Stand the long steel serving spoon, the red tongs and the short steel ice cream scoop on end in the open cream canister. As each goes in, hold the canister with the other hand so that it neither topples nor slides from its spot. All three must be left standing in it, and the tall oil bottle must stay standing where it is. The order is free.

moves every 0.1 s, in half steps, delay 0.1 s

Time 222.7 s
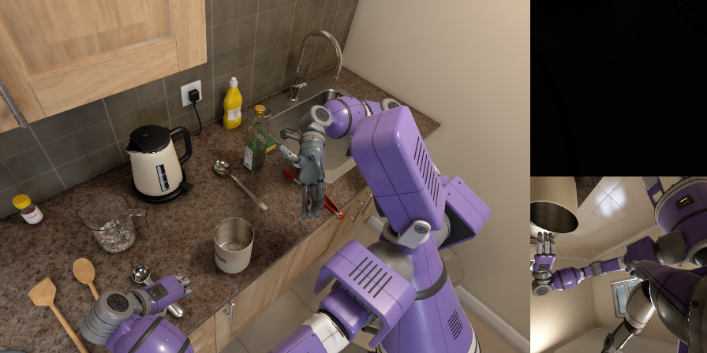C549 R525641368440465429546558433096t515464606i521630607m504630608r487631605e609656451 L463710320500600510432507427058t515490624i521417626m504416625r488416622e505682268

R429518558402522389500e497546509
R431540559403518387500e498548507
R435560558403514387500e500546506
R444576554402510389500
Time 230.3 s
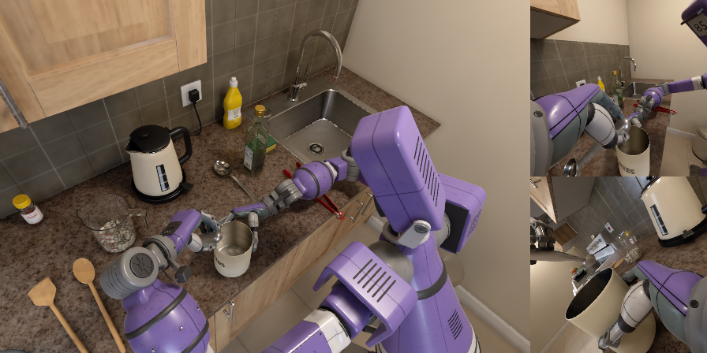C549 R497708365471530409405500530096t516486622i521599626m504597625r488596621e596701442 L486663345554580526501530405019t516473624i522438626m503439625r487441622e505670268

L534474531501474472500
L534476531501474472500t499459481m501511496
L534476533499474471500
L534476531499474471500
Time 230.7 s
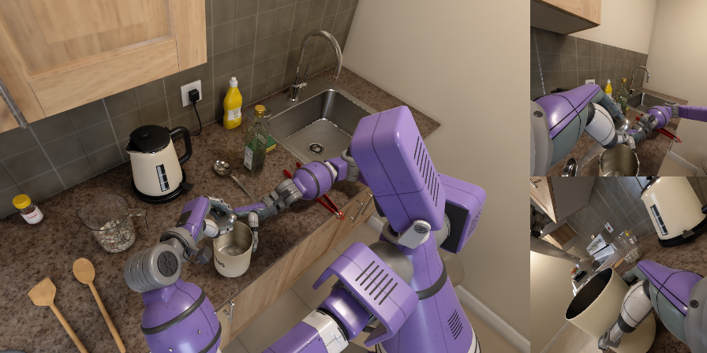C549 R497708365471530409405500530096t516486622i521599626m504597625r488596621e596701442 L493657352563568537525528407019t516473624i522438626m503439625r487440622e505678268

L534476531499474471500
L534476533501474470500
L534476531501476472500
L532478527500476475500
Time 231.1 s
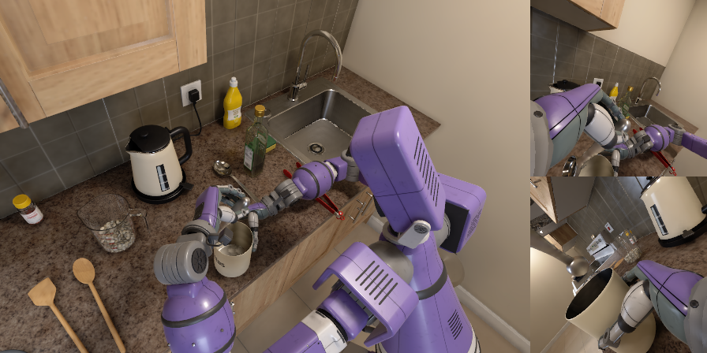C549 R497708365471530409405500530096t516486622i521599626m504597625r488596621e596701442 L501651360568555549547519414019t515473624i522438626m503438625r487440622e505683269

L527482525499480477500
L519488519499486484500
L512492511501492489500
L506496504501496496500
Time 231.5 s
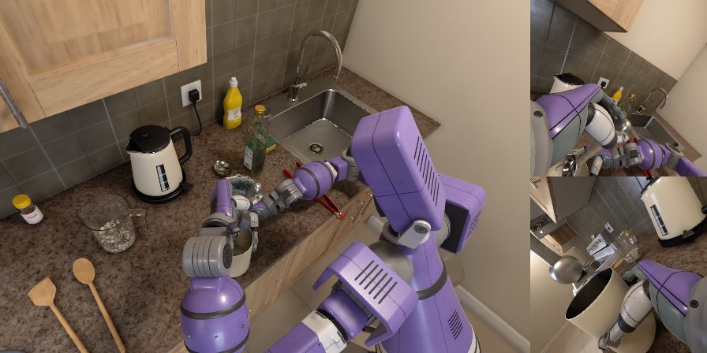C549 R497708365471530409405500530096t516486622i521599626m504597625r488596621e596701442 L506647365568544559561511422019t514473624i522439626m503438625r487439622e506683268

hold
hold
L499508498499500498500
L499520498
